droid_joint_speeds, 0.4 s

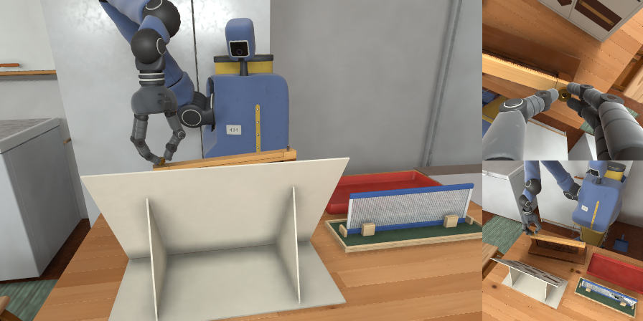R joints 157 25 -147 112 -53 47 -142, 678 -227 1045, 0 -1 -100, 55 -84 1, 14, tips 0 -19 176, 15 16 177, -15 19 178. Torso joints 450. Base. Camera 1411 -6 1283, -94 -1 -33, -1 100 -2

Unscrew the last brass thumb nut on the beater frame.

[-0.05, 0.06, 0.09, -0.01, -0.12, -0.03, 0.04, 1.00, 0.000, -0.023, 0.009, 0.000, 0.013, 0.006, 0.000, 0.019, 0.007, -0.001, 0.000, 0.000, 0.000]
